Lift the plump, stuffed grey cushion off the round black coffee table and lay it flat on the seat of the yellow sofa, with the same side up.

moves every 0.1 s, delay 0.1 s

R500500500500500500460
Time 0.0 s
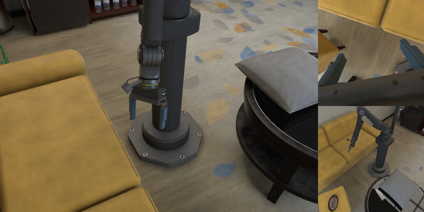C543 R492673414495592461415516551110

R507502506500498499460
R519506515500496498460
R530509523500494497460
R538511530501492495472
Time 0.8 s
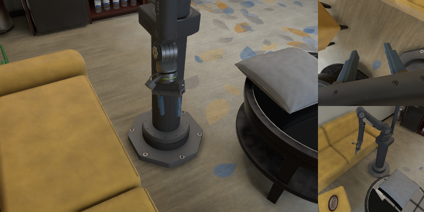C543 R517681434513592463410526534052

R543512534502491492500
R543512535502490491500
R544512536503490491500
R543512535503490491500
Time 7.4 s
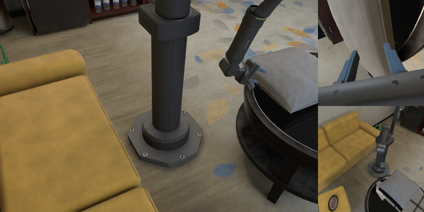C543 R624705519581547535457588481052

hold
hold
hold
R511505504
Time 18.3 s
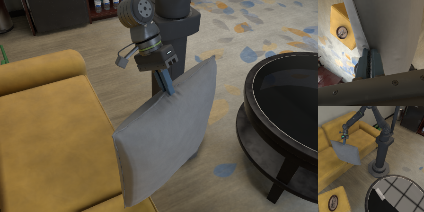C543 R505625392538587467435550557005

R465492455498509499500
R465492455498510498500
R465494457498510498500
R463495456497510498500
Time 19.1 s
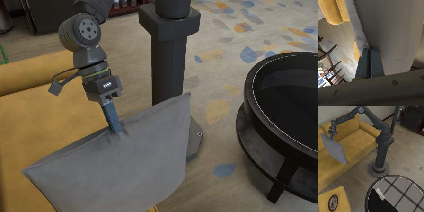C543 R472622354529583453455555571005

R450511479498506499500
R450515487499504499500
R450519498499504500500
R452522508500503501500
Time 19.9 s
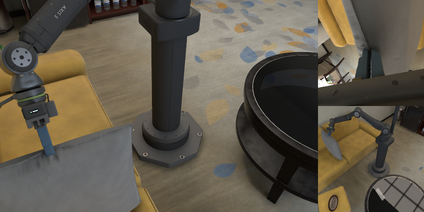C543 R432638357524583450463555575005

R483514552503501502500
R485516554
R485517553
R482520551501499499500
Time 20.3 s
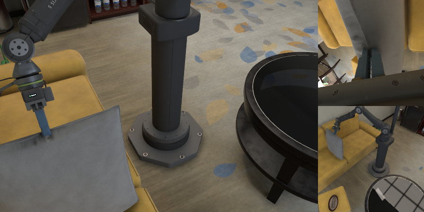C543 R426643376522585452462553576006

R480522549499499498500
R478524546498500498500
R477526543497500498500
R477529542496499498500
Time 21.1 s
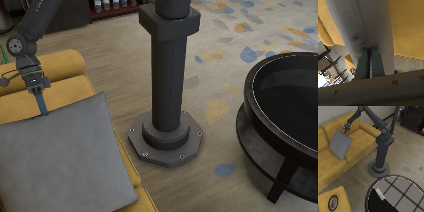C543 R406667416528577443466564569006

R485540531494500497500
R486544531494500497500
R487545528493500497500
R488545525492500496500
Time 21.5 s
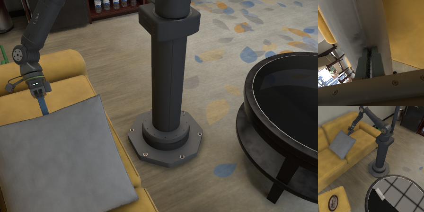C543 R400684430532570436469572562006

R489545522492500496500
R491544519492500496500
R493542515493500497500
R494540513493500497500
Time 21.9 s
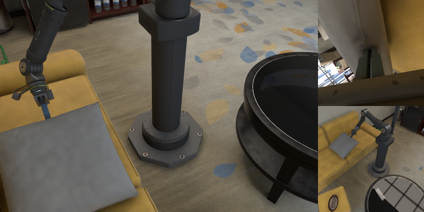C543 R394703441535559428474581553005

R495535509494500497500
R496531507495500498540
R497522505496500499540
R499516503497500499540
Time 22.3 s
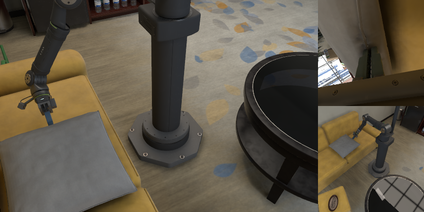C543 R392717446537552423477586546005

R499507500499500499540
R500502499500500500540
R500500499500500501527
hold
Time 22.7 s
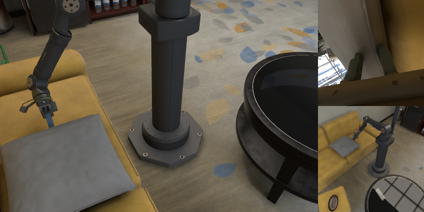C543 R392720446538550422478587545044

hold
hold
hold
hold
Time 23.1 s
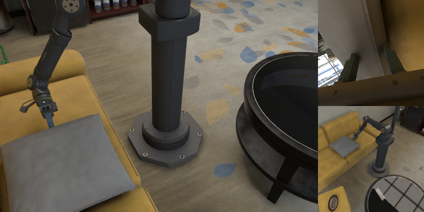C543 R392720446538550422477587545050

R497496506501499499500
R494491513
R491483518
R489476521
R489470521
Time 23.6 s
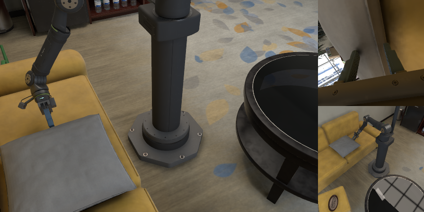C543 R389714452539550423478586545050

R491468519
R493465515
R494462512
R495466508
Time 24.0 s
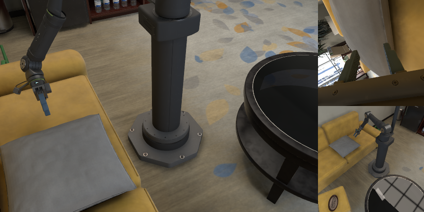C543 R385700460538550423478586545050

R497472506
R499485503
hold
hold
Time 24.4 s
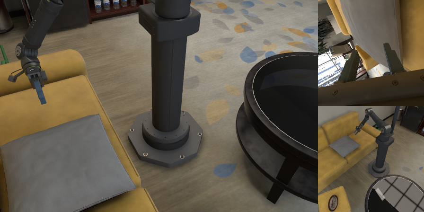C543 R384690462539550423478586545050

hold
hold
hold
hold
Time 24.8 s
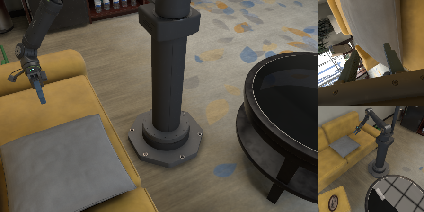C543 R384690462539550423478586545050

hold
hold
hold
hold
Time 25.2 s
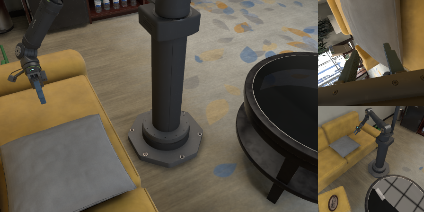C543 R384690462539550423478586545050

done
